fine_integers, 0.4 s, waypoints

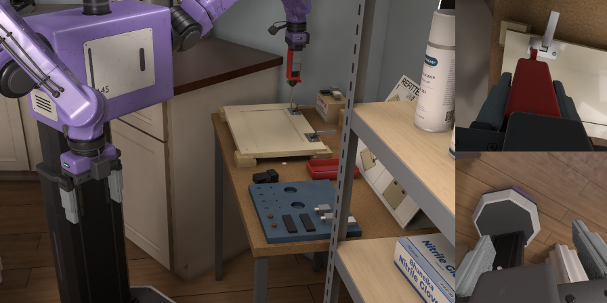R 340 -252 980, 0 0 -100, -1 -100 0, 94. L 89 768 986, 0 1 -100, 79 -62 -1, 46. Base. Camera 1145 -757 1548, -60 67 -44, 74 67 1
34035,-25212,98000,-31382,105,39,9400,8892,76766,98644,-28186,-13690,-27,4621,0,0,0

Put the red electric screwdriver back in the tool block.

34046,-24989,98070,-31402,105,41,9400,10878,76305,101410,-28177,-13878,56,3603,-2,0,3
